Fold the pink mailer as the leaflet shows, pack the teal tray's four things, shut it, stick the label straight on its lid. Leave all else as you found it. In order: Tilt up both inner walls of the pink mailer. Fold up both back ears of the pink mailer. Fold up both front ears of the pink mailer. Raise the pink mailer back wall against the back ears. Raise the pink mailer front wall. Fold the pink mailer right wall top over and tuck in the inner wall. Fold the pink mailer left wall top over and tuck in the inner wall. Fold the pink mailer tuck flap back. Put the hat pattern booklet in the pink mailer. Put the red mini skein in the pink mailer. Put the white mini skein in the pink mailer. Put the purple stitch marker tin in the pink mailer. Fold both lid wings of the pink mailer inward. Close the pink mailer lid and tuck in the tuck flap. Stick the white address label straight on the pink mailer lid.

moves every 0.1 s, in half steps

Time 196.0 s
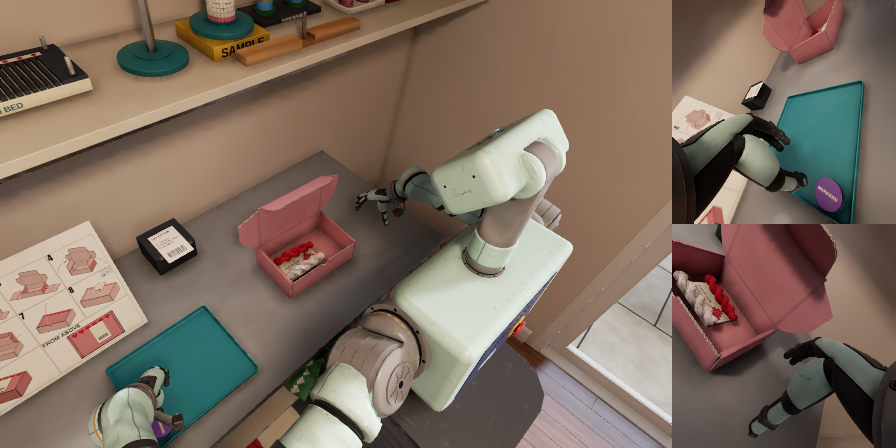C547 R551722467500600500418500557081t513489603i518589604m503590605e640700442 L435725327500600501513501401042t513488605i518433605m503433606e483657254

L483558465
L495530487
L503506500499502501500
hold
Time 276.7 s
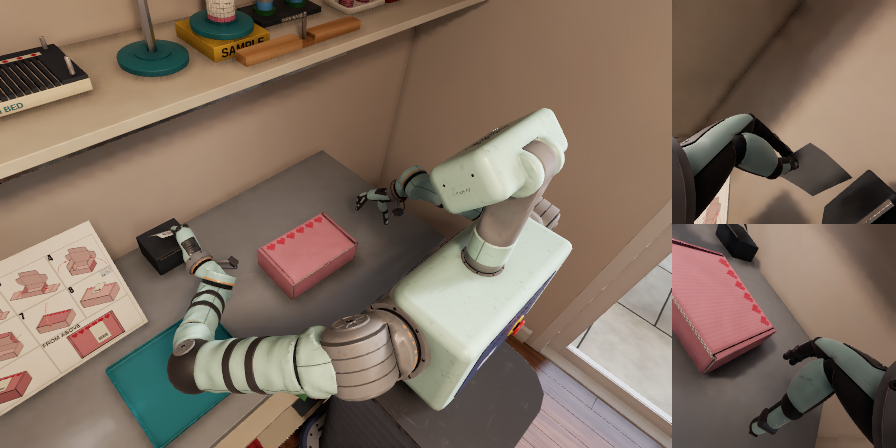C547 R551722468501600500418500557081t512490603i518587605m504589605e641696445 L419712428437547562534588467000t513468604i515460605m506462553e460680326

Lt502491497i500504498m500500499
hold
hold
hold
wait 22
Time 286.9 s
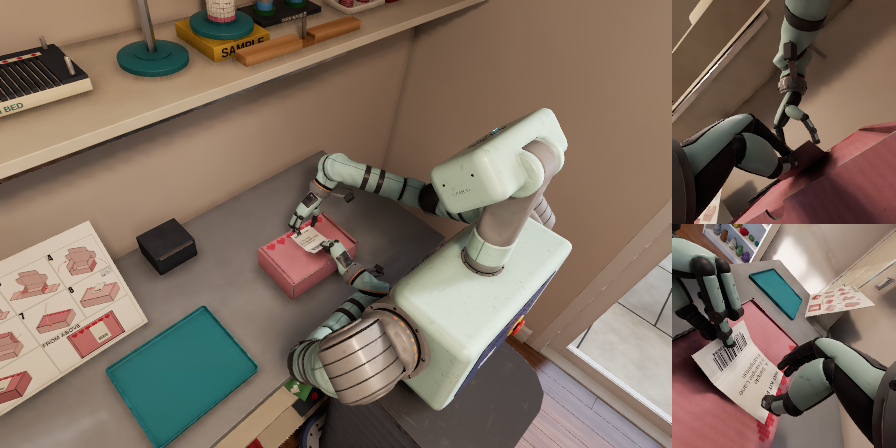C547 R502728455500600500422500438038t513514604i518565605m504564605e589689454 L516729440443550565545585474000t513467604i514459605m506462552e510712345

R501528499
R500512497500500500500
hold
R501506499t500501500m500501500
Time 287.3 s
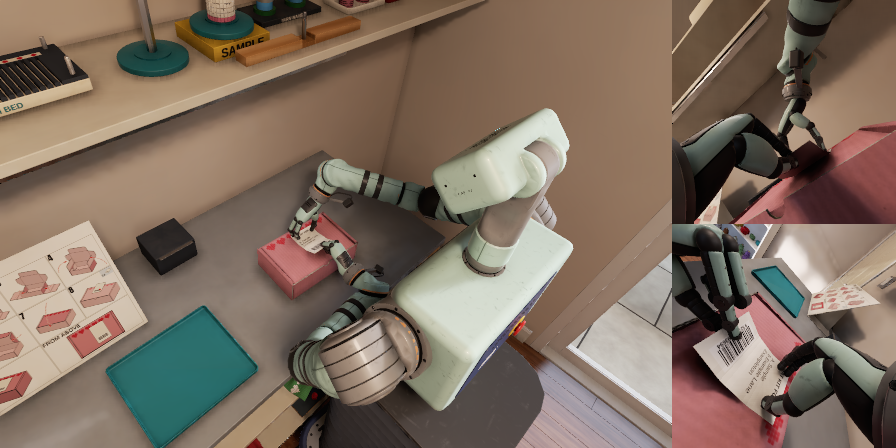C547 R502733455500600500422500438039t513513604i518564605m504564605e588690452 L516729440443550565545585474000t513467604i514459605m506462552e510712345

Lt502491497
Ri500502500 Lt501493498
Lt500498500i500501500
Lt500501500i500499500
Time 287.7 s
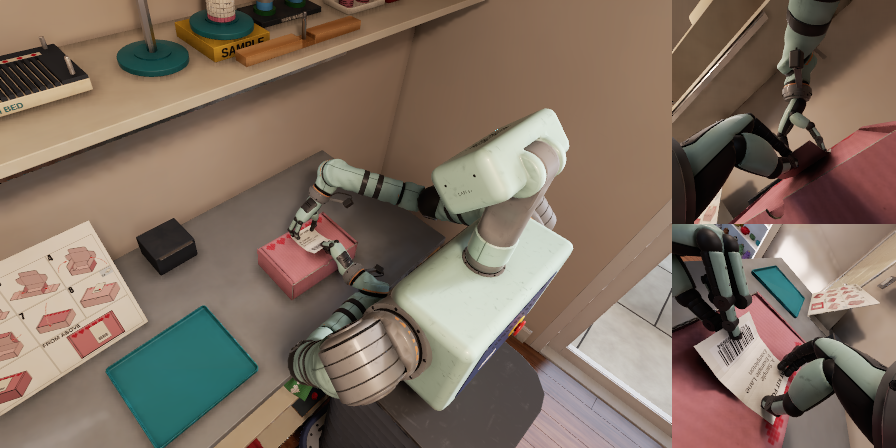C547 R502733455500600500422500438039t513513604i518564605m504564605e588690452 L516729440443550565545585474000t513467604i514458605m506462552e510712345

Rm500501501 Lt500501500
Lt500502500i499498501
Rt500502501m499502501 Lt500502500i499496501
Ri500502501 Lt501506500i499491501m500500502
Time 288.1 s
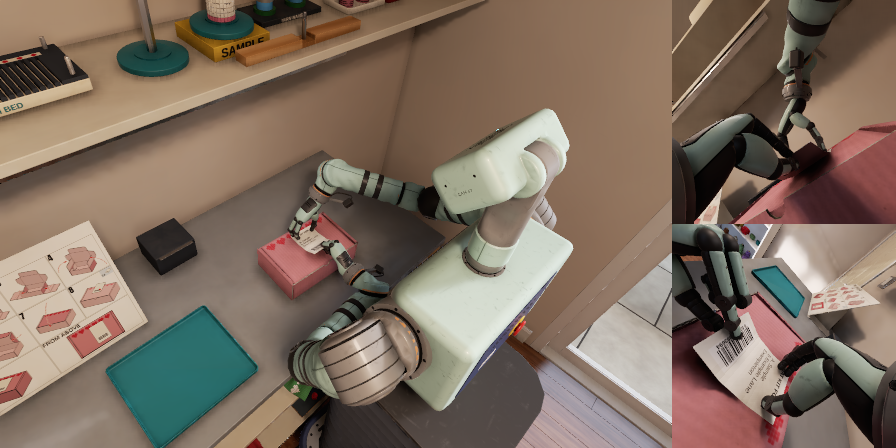C547 R502733455500600500422500438039t513513604i518565605m504564605e588690452 L516729440443550565545585474000t513469605i514458605m506462552e510712345

Lt500513499i498486500m500501505
Ri500499500m500502501 Lt500517499i499486500
Rt500502500 Lt500515499i499490500m500502505
Rm500502501 L503496497t500511499m500502504
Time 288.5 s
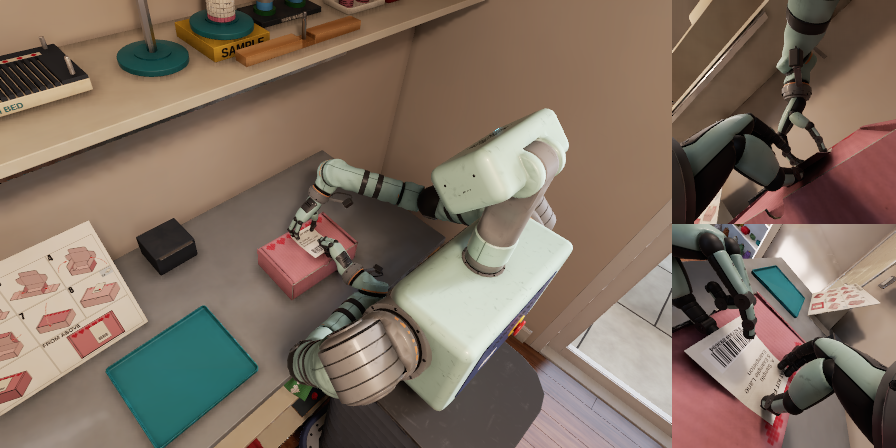C547 R502733455500600500422500438039t513513605i518565605m503565605e588690453 L515729440443550565545585474018t512484604i513443606m506464557e510712345

Lt501507499m500501503
L505496494
Rt499503499 L510496490m500499501
Rm500503501 L515496484t500504500m500499501
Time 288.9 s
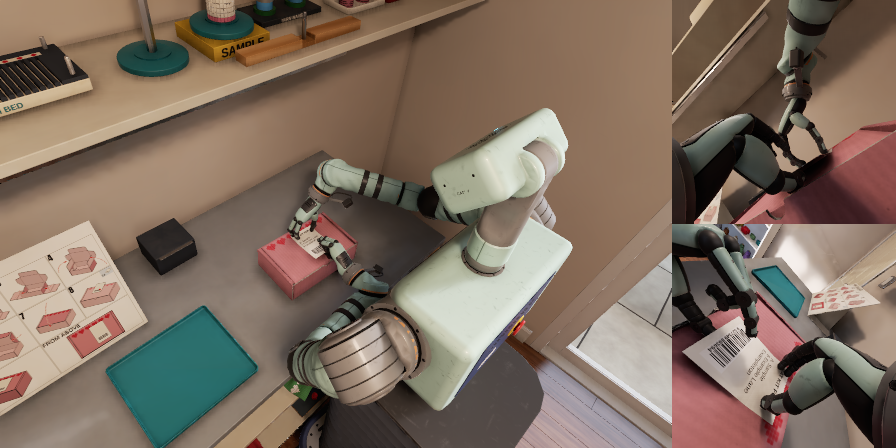C547 R502733455500600500422500438039t513513605i518565605m503565605e588690453 L516729439443550565545585474021t513487603i512442606m506465560e510712345

L521496478t500503501m500499501
L523496475t499502501m500499501
L515498481m500499501
Lt499500501
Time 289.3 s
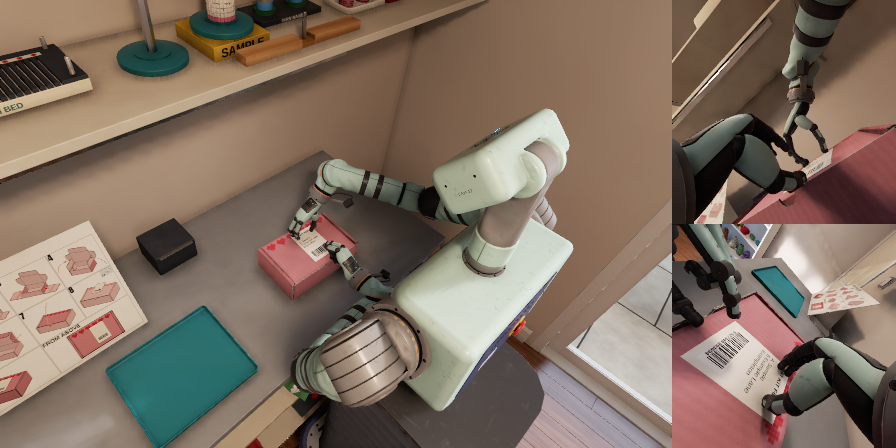C547 R502733455499600500422500438038t513514604i518565605m503565605e588691452 L520729435443550565545585474021t513486604i512442606m506464561e511713342

Rt499501500 Lt499500501
Lt499499501
hold
Lt499499501
Rt499500500m500502502 L500498500t499499500
Lt500498500
hold
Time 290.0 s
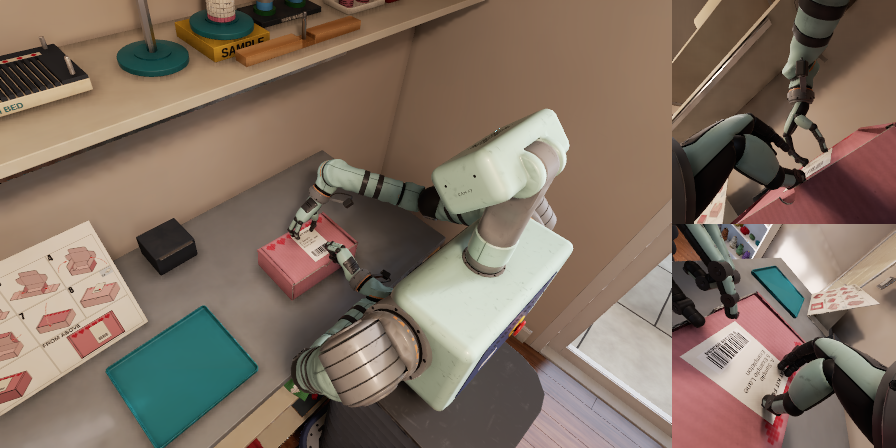C547 R502733455499600500422499438038t513514604i518565605m503565605e588691452 L520729435443550565545585474019t512484605i512442606m506463562e512713342

Rm501503502 Lt500498500
Lt500497500
Lt500496500
R503498500 L505498494t500503500i500495500
R504486498 L515498484t500510500i500489500
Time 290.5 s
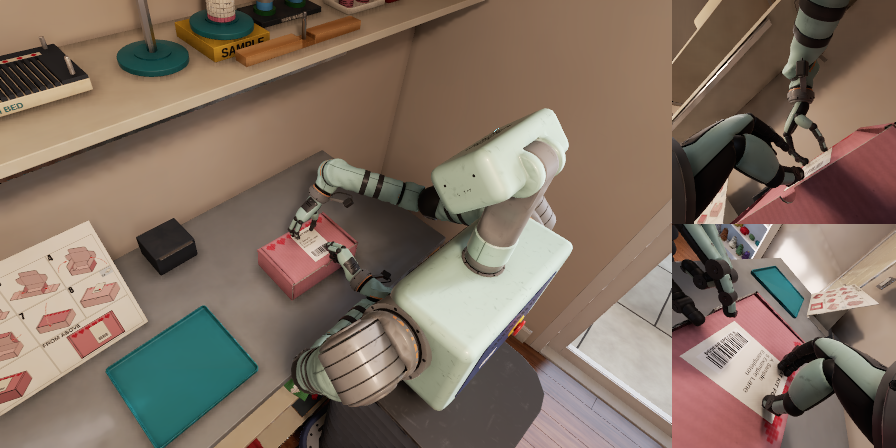C547 R502732455499600500422499438039t512514604i518565605m504566606e589691453 L521729435443550565545585473018t512482605i512439606m506463562e512714341

R508482491t500499500m500503501 L504490463499500499500t500516500i500484500
R519488480m499500499 L477476437496500499500t500515499i500486499e455506449
R521502478m499498498 L454466426489506495500t500511499e423496436
R511516488t501500500 L438464434476512488500t500505499e409482434
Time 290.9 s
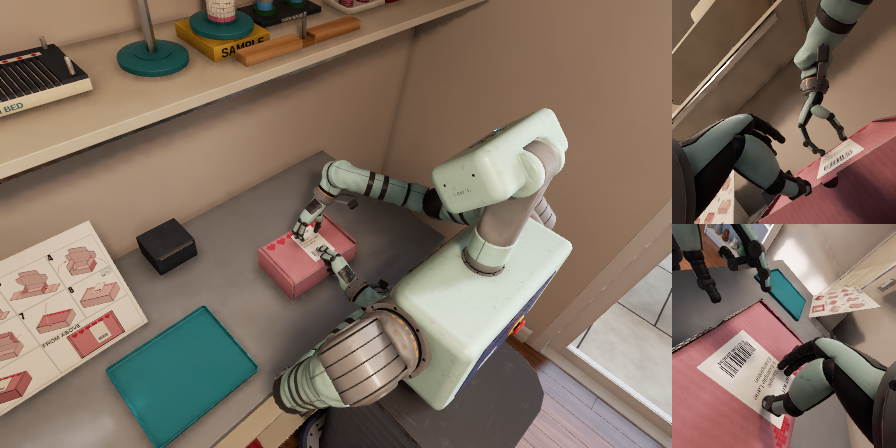C547 R505732452500600500422500438039t512514604i518565605m503566606e592692453 L515724422447557563547581466041t512497604i512424605m506463562e503714331

R503516494 L430466446468514484500i500499500e409470439
R500508497 L432468455467514483500e415464448
R507506493 L438470461466516484500e419458454
R519506482 L439470462466516484500t500499500e424452459
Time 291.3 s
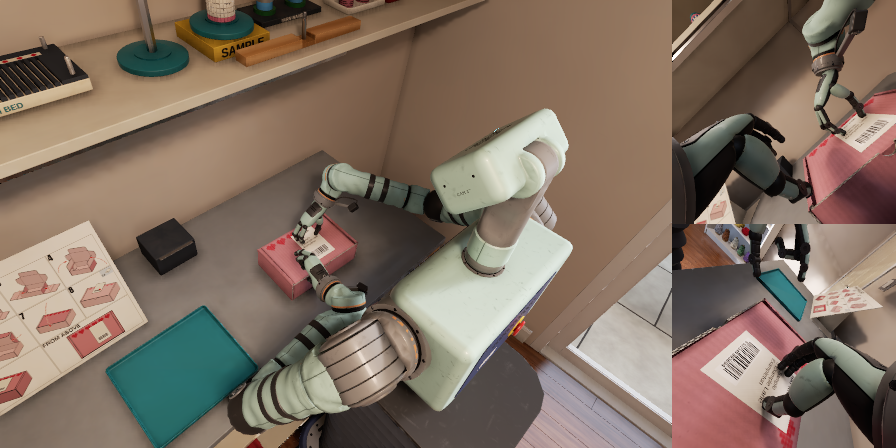C547 R506733451500600500422500438039t511513604i518564605m503565605e593693452 L501718412463578551551562440042t513499604i512424605m506463562e484707319

R527506474i500501500 L439470462466516484500e428444460
R530506468m501501501 L441470464466516484500e428434463
R530506468 L455476472474512487500
R530506471t503500501e527518489 L481486485487506493500
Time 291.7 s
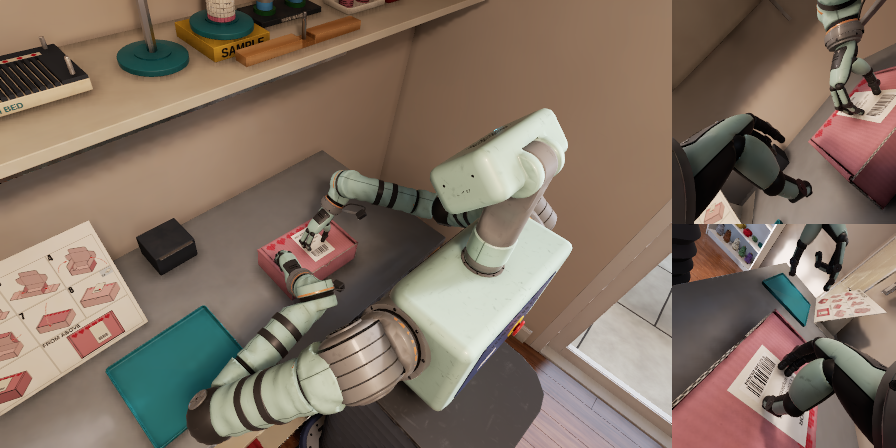C547 R512733445499600501422500438039t512514604i518565605m504565605e599695452 L491714405477590536549543424041t513498604i512424605m506463562e469694311

R530506471
R530506471
R523506478m500501501 L501498501
R514506488
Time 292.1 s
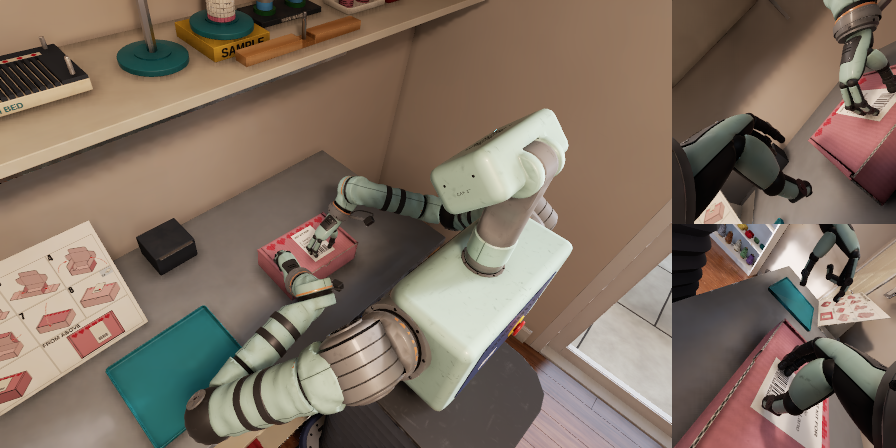C547 R516733440499600501422500438039t512514605i518565605m504565605e605698450 L491714405477591535549542424041t513498604i512424605m506463562e469693311

Rt503500500
hold
Rt503500500
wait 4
L503496500
hold
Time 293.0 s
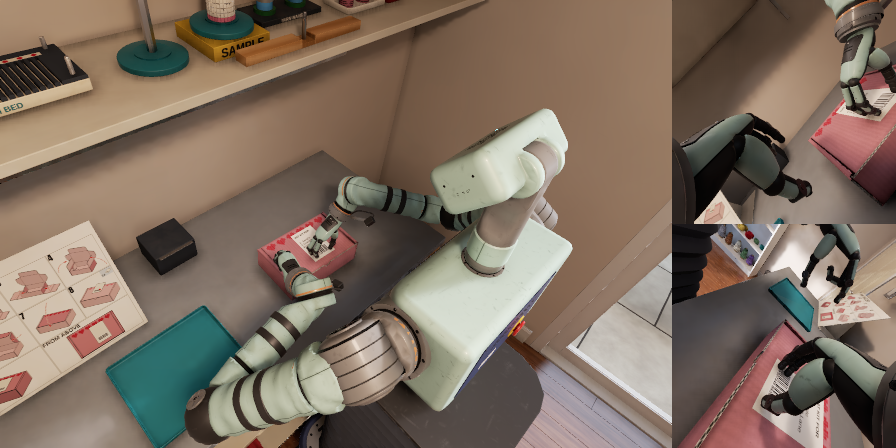C547 R516733440499600500422500438039t513514605i518565605m503565605e605698450 L491714405477591535549542424041t513498604i512424605m506463562e469693311

hold
hold
R504490498
R507470501
R520440516500504500500t499500500
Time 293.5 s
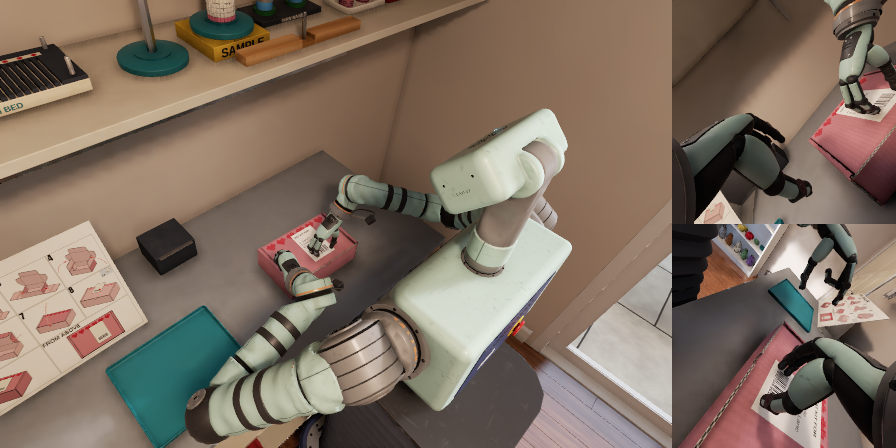C547 R517732440500600500422500438039t515514605i518565605m504566606e605697452 L491714405477591535549542424041t513498604i512424605m506463562e469693311

R541420535500510500500m500499499
R560428553500522500500t498500500e562466531
R573448566499536499500e581474519 L504498498
R580462572499542499500e591474511
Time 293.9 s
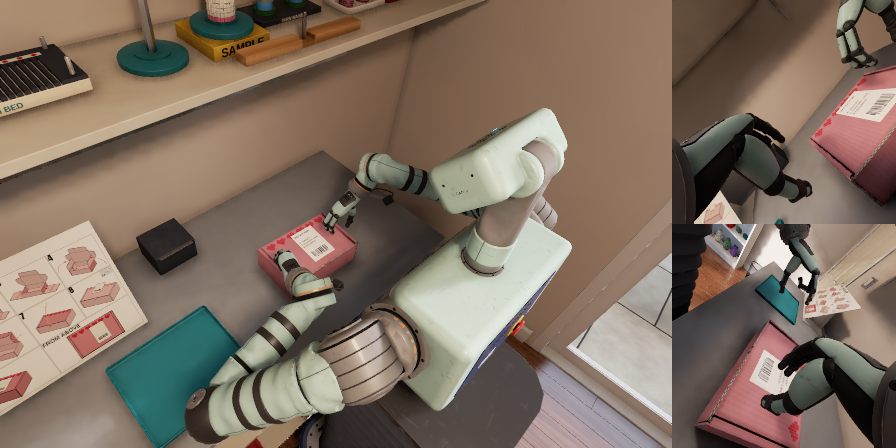C547 R529717451500600500412500452039t513514605i518565605m504565605e618689458 L491714405477591535549542424041t513498604i512424605m506463562e469693311

R582468574500544500500e592472504
R582468574500544500500e589468499
R574470567500542500500e578468493
R545482540500526500500
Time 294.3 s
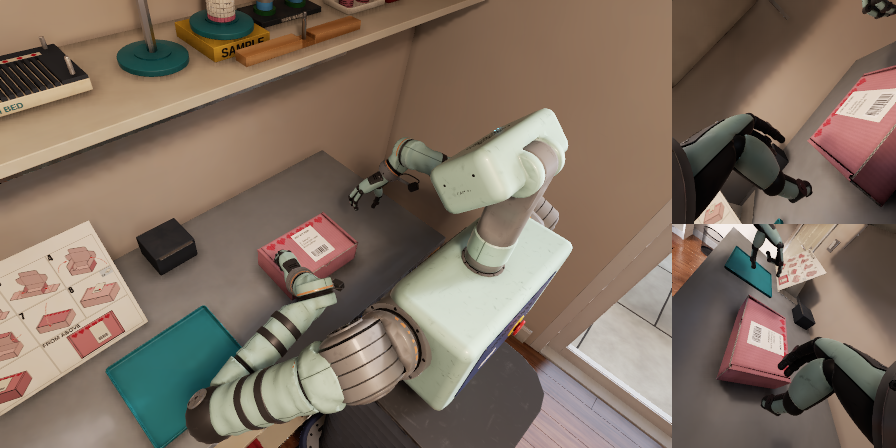C547 R546710467499600500401499483039t513514605i518565605m504565605e638683458 L491713405477591535549542424041t513498604i512424605m506463562e469693311

hold
R500498500
hold
hold
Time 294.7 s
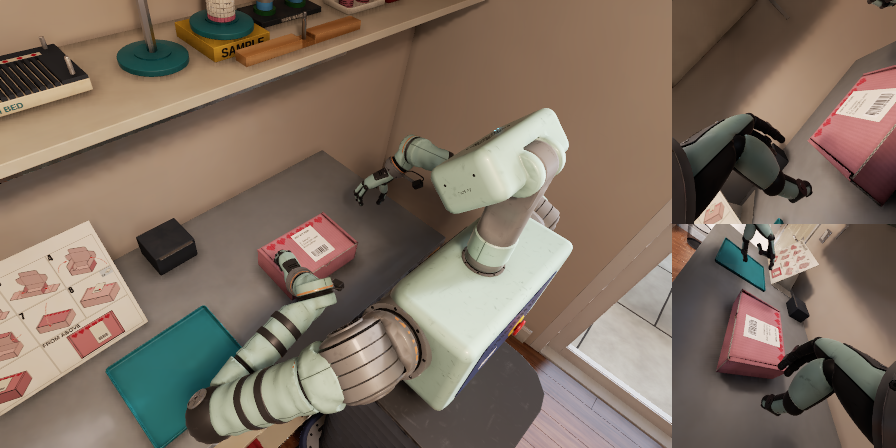C547 R548710469499600500401499486039t513514605i518565605m504565605e640682458 L491714405477591535549542424041t513498604i512424605m506463562e469693311

hold
hold
hold
hold
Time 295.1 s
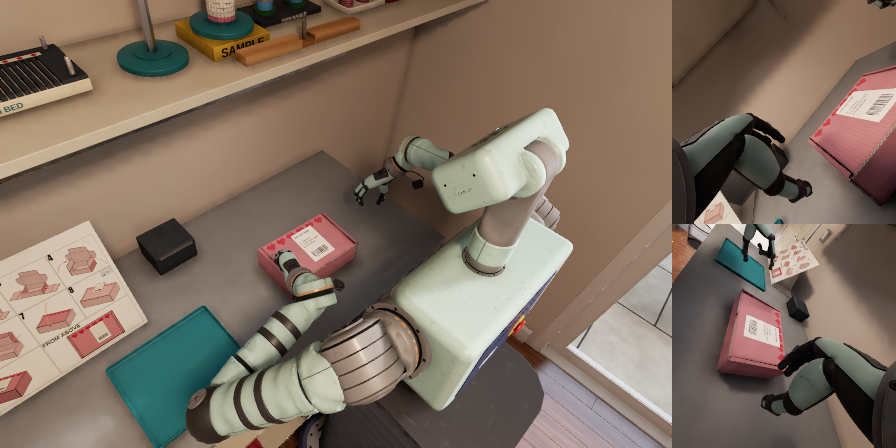C547 R548710469499600500401499486039t513514605i518565605m504565605e640682458 L491714405477591535549542424041t513498604i512424605m506463562e469693311

hold
hold
hold
hold
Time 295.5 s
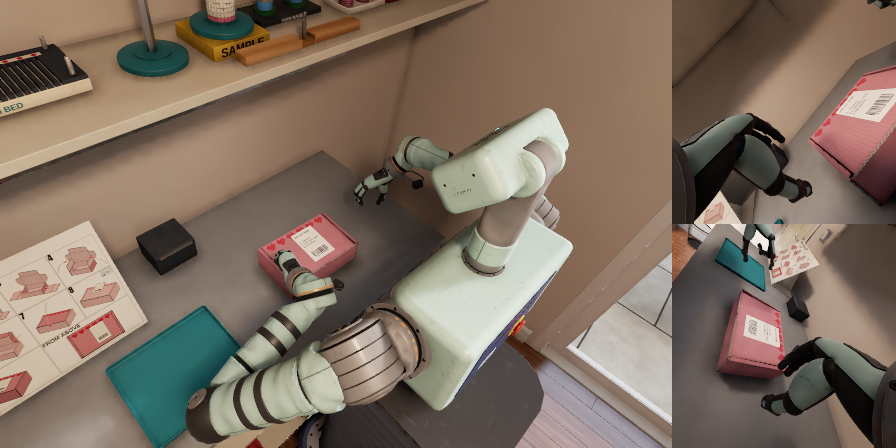C547 R548710469499600500401499486039t513514605i518565605m504565605e640682458 L491714405477591535549542424041t513498604i512424605m506463562e469693311

hold
hold
hold
hold
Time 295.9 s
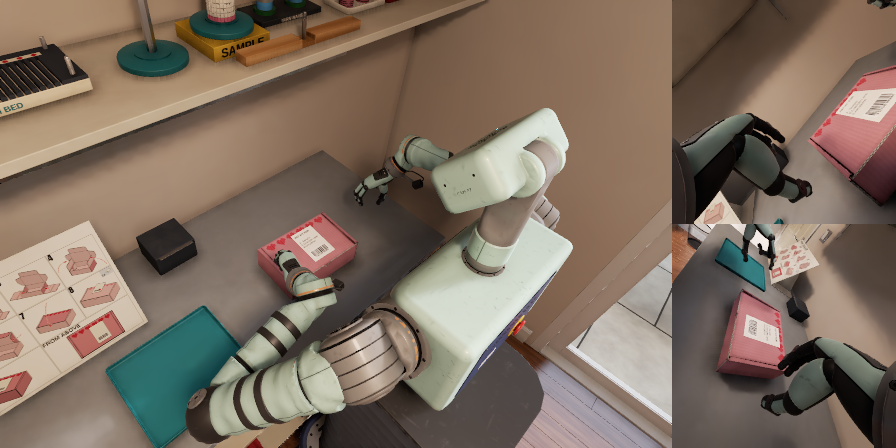C547 R548710469499600500401499486039t513514605i518565605m504565605e640682458 L491714405477591535549542424041t513498604i512424605m506463562e469693311

done
